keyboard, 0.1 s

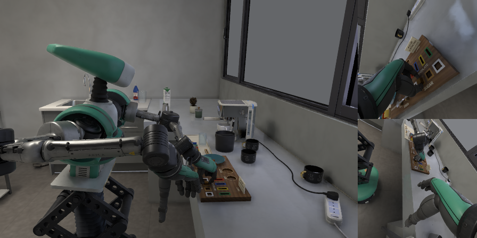R -9 354 511, 0 100 0, 45 0 89, 96, tips 15 -12 123, 21 106 124, 4 106 125, -13 107 122, -28 104 102. L 123 510 894, 0 94 34, -100 2 -5, 6, tips 15 -32 124, 16 -62 125, 7 -44 65, -10 -42 57, -22 -42 52. Base. Camera 1395, 0 25 97, 100 -1 0

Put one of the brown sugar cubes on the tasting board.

L> z4 thumb 0 2 0 index 0 -2 0
